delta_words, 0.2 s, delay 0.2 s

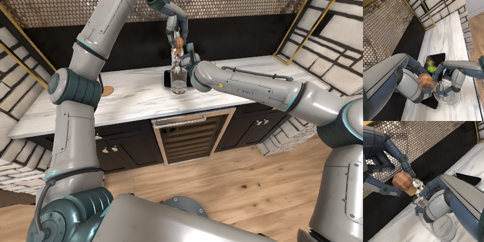R -10 261 540, -75 31 58, 61 0 79, 26, tips 16 27 122, 24 67 122, 7 68 123, -8 29 64, -17 31 57. L -11 186 539, 4 100 4, -71 6 -70, 32, tips 16 -23 122, 24 -69 123, 6 -70 123, -8 -28 64, -17 -31 56. Camera 478, 0 79 62, 100 0 0

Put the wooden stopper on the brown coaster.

R up 2 near 1 tipaway 0 close 15t504524491i499491498m499488495r500500499l501500501 L left 51 up 6 away 7 ccw 3 close 14t503475491i498514497m500514495r500500499l501500501
